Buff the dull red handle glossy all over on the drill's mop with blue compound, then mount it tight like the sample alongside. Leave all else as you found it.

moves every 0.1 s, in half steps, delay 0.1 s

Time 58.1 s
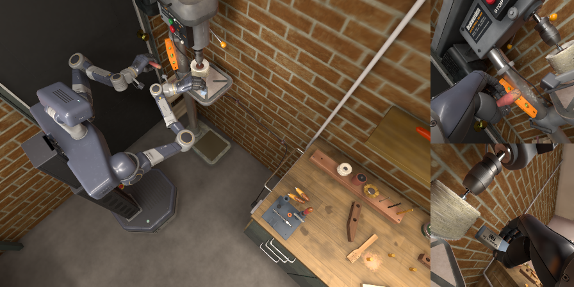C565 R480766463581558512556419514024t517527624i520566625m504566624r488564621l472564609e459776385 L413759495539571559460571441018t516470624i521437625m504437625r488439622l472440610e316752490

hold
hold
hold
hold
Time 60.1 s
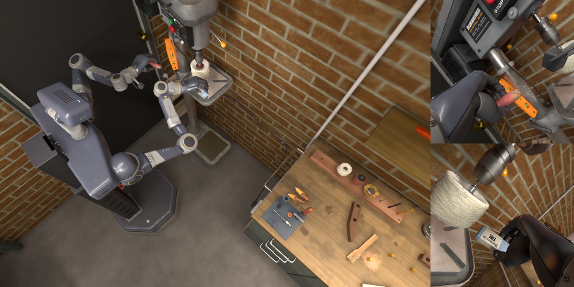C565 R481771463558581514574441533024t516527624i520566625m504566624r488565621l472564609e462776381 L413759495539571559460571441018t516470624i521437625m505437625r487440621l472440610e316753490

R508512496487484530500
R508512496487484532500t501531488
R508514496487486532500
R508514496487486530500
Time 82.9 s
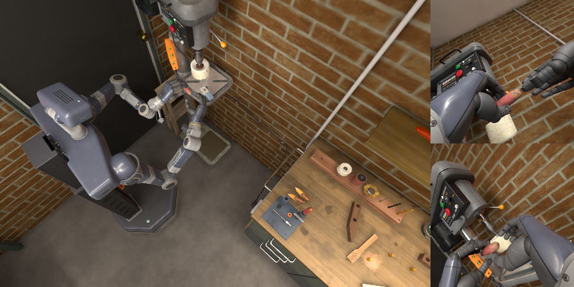C565 R468756436453500588583466544039t515519624i521574625m504574625r487575622l472577609e430827352 L460756451586521546481598491017t516470625i520438626m504439626r488441621l472445610e357785482

R500500497
hold
Lt501463484i500522491r500502500
hold
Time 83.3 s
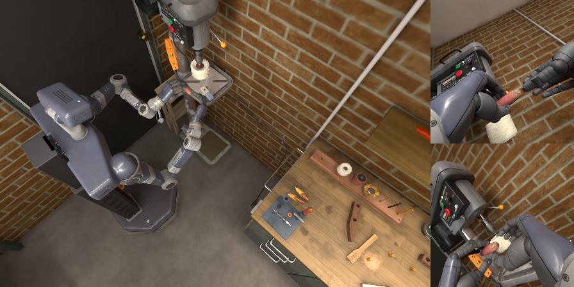C565 R469756436453500588583466544039t515519624i521574625m504574625r487575622l472577609e430827352 L460756451586521546481598491017t516470625i520438626m504439626r488441621l472445610e357785482

hold
hold
hold
hold
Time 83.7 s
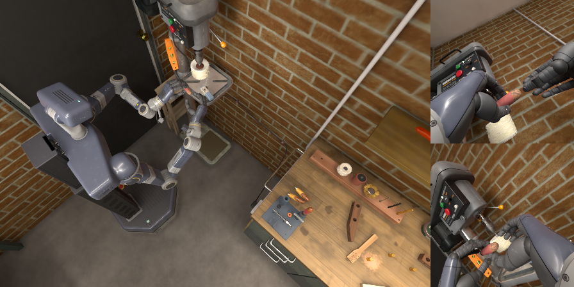C565 R469756436453500588583466544039t515519624i521574625m504574625r487575622l472577609e430827352 L460756451586521546481598491017t515471625i520438626m504438626r487440622l472445610e357785482

hold
hold
hold
hold
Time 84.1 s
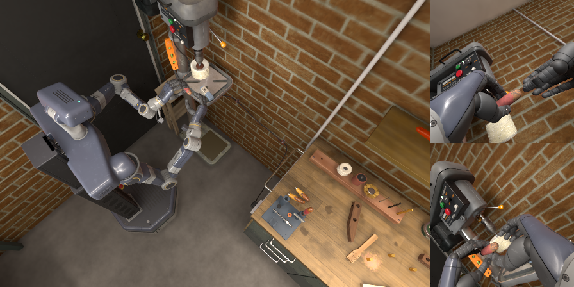C565 R469756436453500588583466544039t515519624i521574625m504574625r487575622l472577609e430827352 L460756451586521546481598491017t515471625i520438626m504438626r487440622l472445610e357785482

hold
hold
hold
R494498505
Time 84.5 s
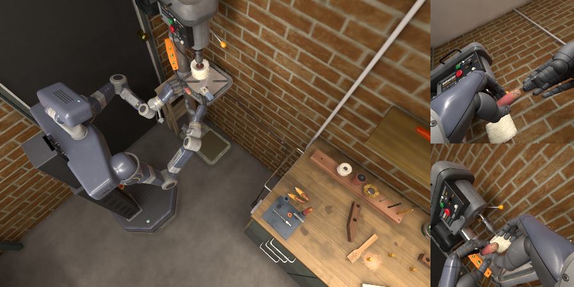C565 R469756436453500588583466544039t515519624i521574625m504574625r487575622l472577609e430827352 L460756451586521546481598491017t515471625i520438626m504438626r487440622l472445610e357785482

R490498515498500499500t500503500i500497500m500496500r500495500l500497500
R486496524498498499500t500504500i500496500l500496500
R484498530498496499500i500496500m500496500r500495500l500496500
R485498528498498499500t500503500i500496500m500496500r500494500l500495500
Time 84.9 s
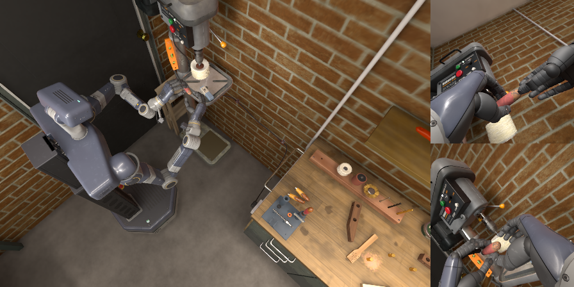C565 R467755439453501588583466545035t515521624i521571625m504572625r487571622l472574609e431827353 L460756451586521546481598491017t515471625i520438626m504438626r487440622l472445610e357785482

R486498520t500503500i500496500m500496500r500495500l500495500
R491498509t500503500i500496500m500496500r500494500l500495500
Rt500503500i500496500m500496500r500494500l501494500
R497498500t500503500i500496500m500496500r500494500l501494500
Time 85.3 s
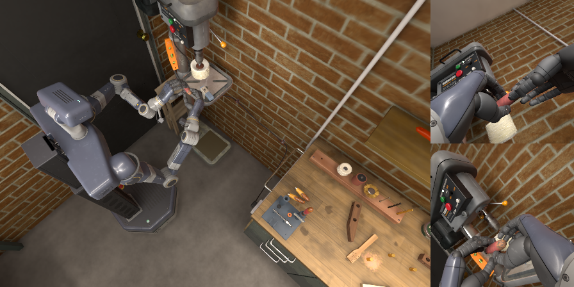C565 R465756444452502588582466546026t515525624i521566625m504567625r487565622l472568609e431826354 L460756451586521546481598491017t515471625i520438626m504438626r487440622l472445610e357785482

Rt500504500i500496500m500501500r500494500l500494500 Lr500504499
Ri500496500m500501500r500494500l500494500
Rt499504500i500501500r500494500l500494500
Rt499504500i500501500r500494500l500494500
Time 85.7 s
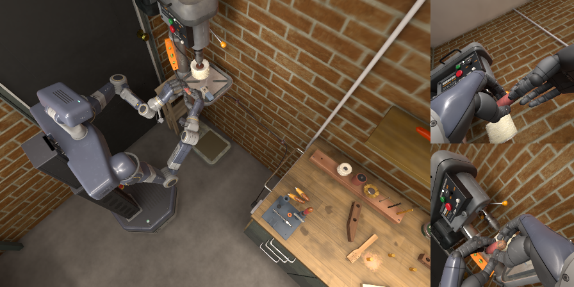C565 R465755444452502588582466545020t516529624i521563625m504566625r487557622l472561610e431826355 L460756451586521546481598491017t515471625i519438626m504438626r487440622l472445610e357785482

Rt500504500l500494500
Rt500504500
Rt501500500i500499500r500504500l500501500
Rt501509497i500494498m500497499r500508500l500508500
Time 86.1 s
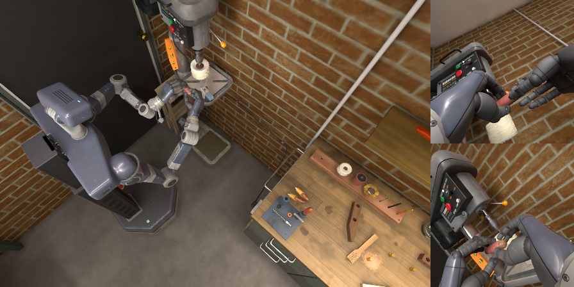C565 R464755444452502588582466546017t515533624i521564626m504566625r487551622l472554610e431826355 L460756451586521546481598491017t515471625i519438626m504439626r487440622l472445610e357785482

Rt502516494i499490497m500495498
Rt501511496i499493498m500497499
Rt501512496i499492498m501496499
Rt501515495i500490497m501495498
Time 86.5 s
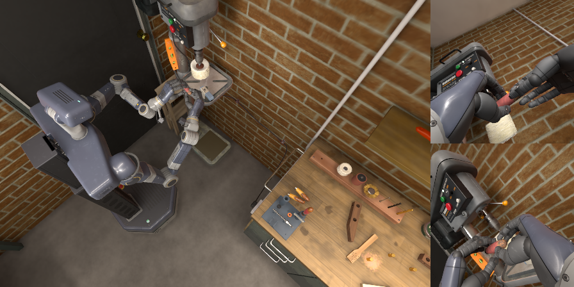C565 R464755444452502588582466546014t515535623i521563625m503566625r487559622l472561610e431826355 L460756451586521546481598491017t515471625i519438626m504439626r487440622l472445610e357785482

Rt501517494
Rt502520492i499488496m500493498 Lt500477492i501514495m500507497r501502499
Rt502521492i499488496 Lt500496499i500502499m500501499r500501500
Rt503522491i499487495m500492497l500499500 Lt500501500i499499500m500499500r500499500l500499500
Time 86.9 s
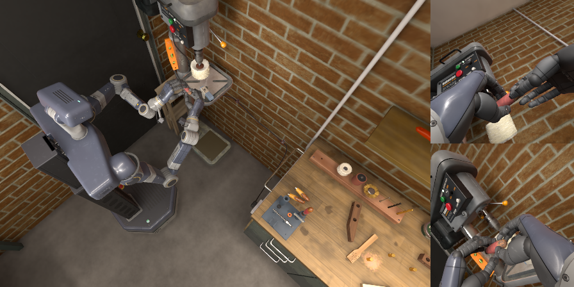C565 R464755444452502588582466546013t515536623i522562625m504566625r487559622l472561610e431826355 L460756451586521546481598491018t515471625i520438626m504438626r487440622l472445610e357785482

Rt503523491m501491497 Lt500502500i499498500m500497500r500497500l500497500
Ri499486495r500499500 Lt500503500i500497500m500496500r500496500l500495500
Rt503523490m501490496 Lt500504499i500494499m500494499r500493500l500492500
Rt503524490 Lt500508499i501490499m500491499r500489500l500487500
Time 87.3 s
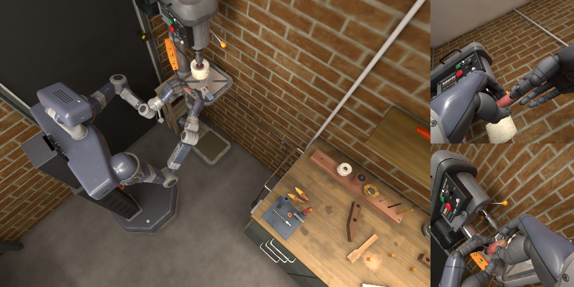C565 R465756444452502588582466545012t515536623i522561625m504566625r487559622l472561610e431826355 L460756451586521546481598491024t515474625i519435626m504435626r487438622l472442610e357785482

Ri498486495 Lt500506500i501492500r500490500l500485500
Rt503525489m501489496 Lt500503500i501496500r501494500l501490500
Ll501494499
Lt500499500
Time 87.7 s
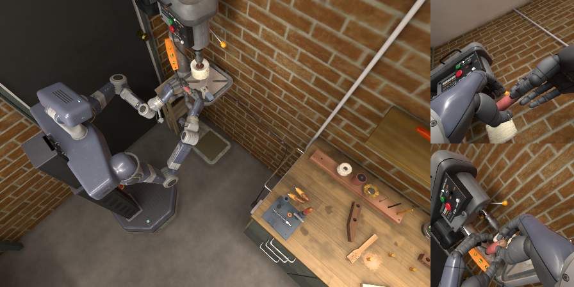C565 R465756444452502588582466546011t515537623i522561625m504566625r487558622l472561610e431826355 L460756451586521546481598491039t515481625i520426626m504427625r487427622l472426610e357785482

Ri499485494 Ll500499500
Rt504526488i499484494
Rm501488495 L498498499499500502500
R498500499502500497500t504527487i498484494 L498498499497500505500
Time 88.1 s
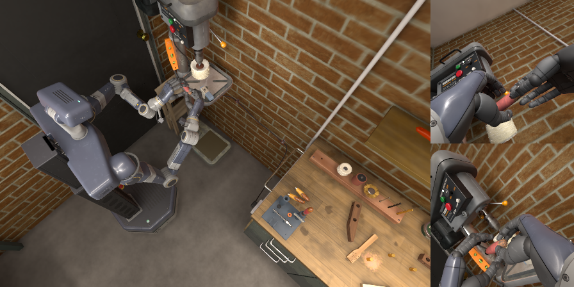C565 R465755444452502588582466546011t515537623i522561625m504566625r487558622l472561610e431826355 L460756451586521546481598491039t515480625i520426625m504426625r488426622l473424609e357785482

R498500499504500491500 L498496499492500511500
R497498498509500484500 L497494500487498518500
R497498498511500481500 L500494500483498525500e518472503
R500500497511500478500 L500492500481498531500
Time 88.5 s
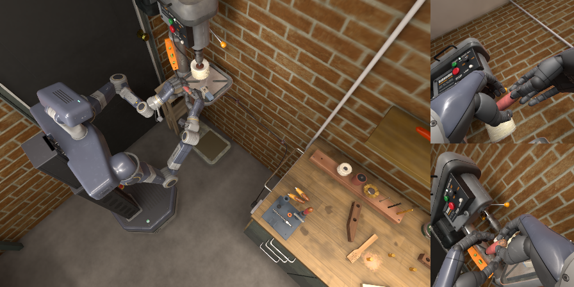C565 R464756444452502588580459544011t516537623i522561625m504566625r487558622l472561610e431827354 L460756451584531545473595485039t515480625i520426625m504426625r488426622l473424609e358783482

R498500499512498476500 L500492500481500533500
R498498499514498476500 L501494498483500532500
R497498498513500478500 L500494500483500532500
R497500498512500476500 L500494500483500535500e521458498
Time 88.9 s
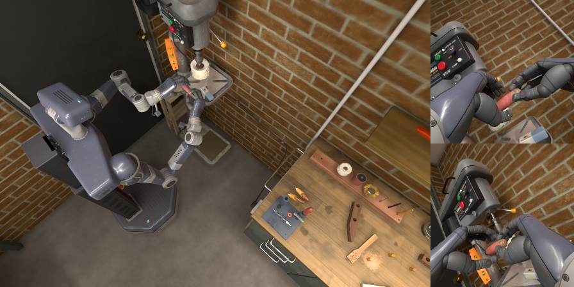C565 R464756444452502588571442540011t516537623i522561625m504566625r487558622l472561610e430827354 L460755451573555539453583472039t515480625i520426625m504426625r488426622l473424609e363775482

R497500498512500476500 L502494501483502535500
R498498499513500478500 L502494501483500532500
R498498499513500478500 L503496500483500532500
R496498499513498475500 L504496501483500532500e521466491
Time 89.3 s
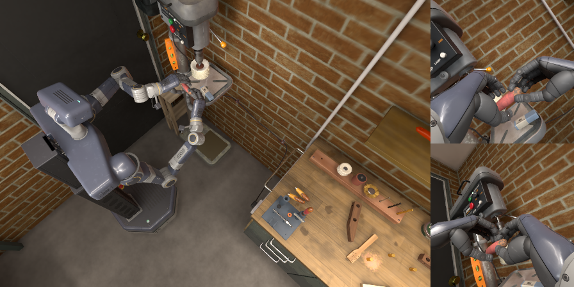C565 R464756443452502588560427534011t516537623i522561625m504566625r487558622l472561610e429827355 L460755451557576530434565462039t515480625i520426625m504426625r488426622l473424609e368767481

R496500499513498475500 L503494502483502532500
R498500499512500476500 L502494501483502532500
R498498499512500476500 L502496501483500532500
R497498498513500478500t503526488i498483493m500487494 L503496502483500532500t500494500i501505500m500505500r500505500l500504500
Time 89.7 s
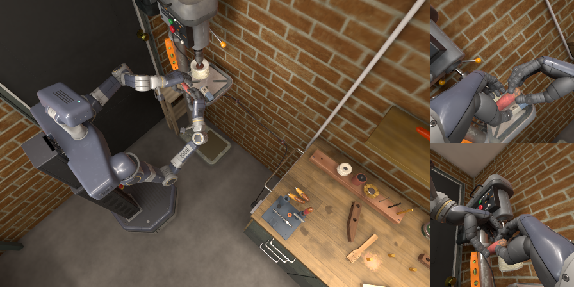C565 R464756444452502588545415527011t516537623i522561625m504566625r487558622l472561610e430826357 L460755451537591518420541455039t515480625i520426625m504426625r488426622l473424609e373760478

R498500499512500479500 L503498502485500528500
R497500500509500484500 L502498501488500524500t500494500i500506500m500505500r500505500l500504500
R497498500505500489500 L500498500492500514500t500495500i500506500m500505500r500505500l500504500
L498498499497500508500t500495500i500501500m500505500r500505500l500505500
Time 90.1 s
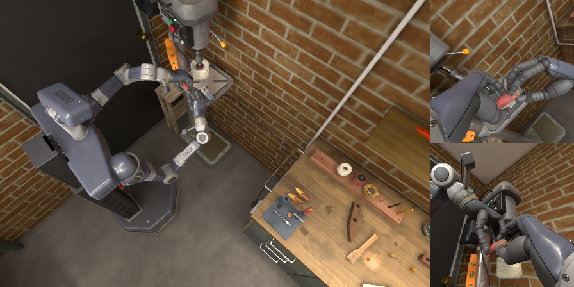C565 R464756444452501588532407519011t516537623i521561625m503565625r487558622l472561610e431825359 L461755452516598507414518452028t515474625i521431626m504431625r488431622l473428609e378755474

R497498498501500498500 Lt500495500m500499500r500505500l500505500
L497498498500500500500t500495500m500499500r500505500l500505500
Rt500526488m502489495 Lt500497499i500503499m500502499l500505500
Lt501485495i499510498m500506499r500503499
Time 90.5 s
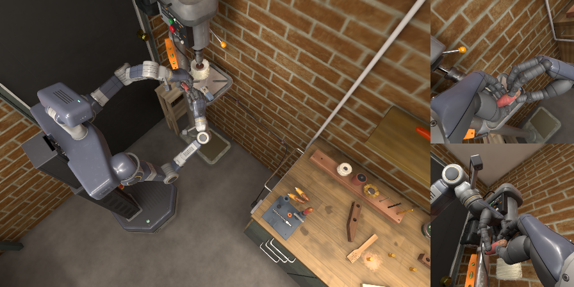C565 R464756443452501588530406518011t517537623i521561625m503565625r487558622l472560610e432825359 L461755451513599505413514452023t515470625i521432626m504432625r488436622l473434609e379753473

Lt503473488i499516495m500509497r500505498
Lt504467485i499518494m501509497r500506498
Lm501509497r501505498
Lt503469486m501510497
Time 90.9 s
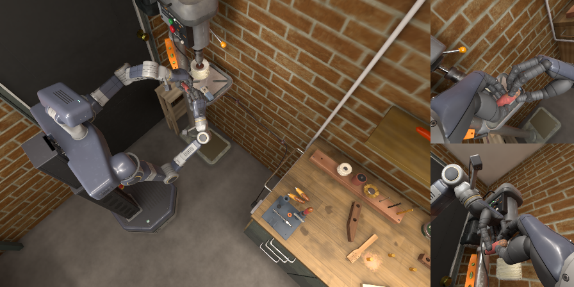C565 R464756443452501588530406518011t516537623i521561625m504565625r487558622l472561610e432825359 L461755451513599505413514452018t516467624i521434625m504434625r487438622l473438609e379754473

hold
hold
hold
hold
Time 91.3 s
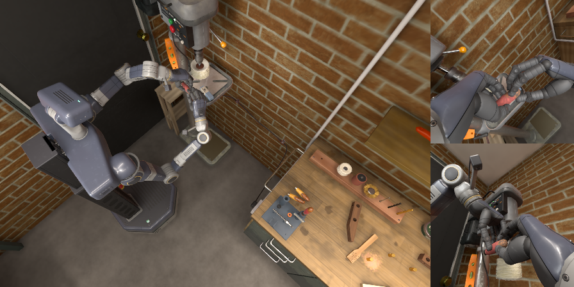C565 R464756443452502588530406518011t516537623i521561625m504566625r487558622l472560610e432825359 L461755451513599505413514452018t516467624i521434625m504435625r488438621l473438609e379754473

hold
Rt500522491i500485495m501489496
Rt500509497i500494498m500495498
Rt500499500i500501500m500501500
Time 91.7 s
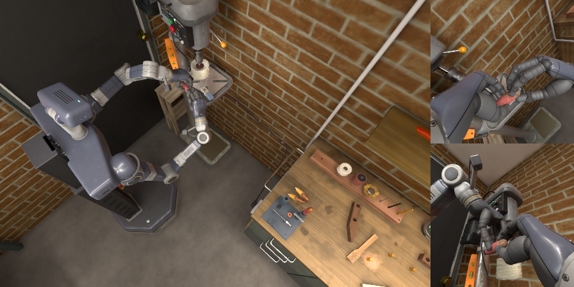C565 R464756443452502588530406518011t516537623i521561625m504566625r487558622l472561610e432825359 L461755451513599505413514452018t516467624i521434625m504435625r488438621l473438609e379754473

Rt500498500i499502500m500502500r500502500l500502500
Rt500497500i499503500m500503500r500504500l500504500
Rt500496500i499504500m500503500r500505500l500505500
Rt500487501i500511500m500510500r500515500l500513500
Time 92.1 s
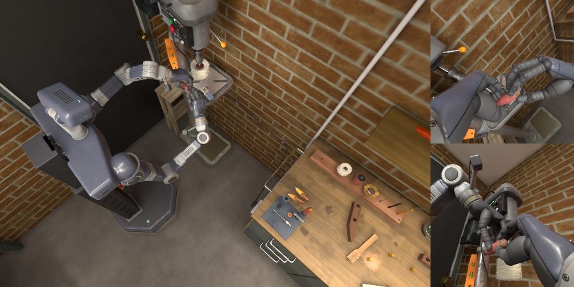C565 R464756443452501588530406518016t516535623i521564625m504568625r487560622l472562610e432825359 L461755451513599505413514452018t516467624i521434625m504435625r488438621l473438609e379754473

Rt500487501l500513500
Rt500490501m500504500
Rm500498500
Rt500498500 Lt501469486i500518494r500503499
